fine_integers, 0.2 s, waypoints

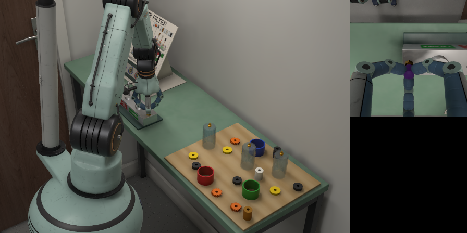R 300 272 912, -1 0 -100, 50 87 -1, 11, tips 0 -13 131, 12 7 131, -12 7 131. Base. Camera -465 -1045 1991, 45 67 -59, 83 -56 -1
29952,27211,91228,-8062,-30288,99,1130,0,-1309,13115,1221,698,13134,-1185,704,13107,0,0,0

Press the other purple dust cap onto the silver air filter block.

29953,27213,90526,-8024,-30323,21,0,0,-5,12209,-673,-378,11480,685,-399,11453,42,-39,0
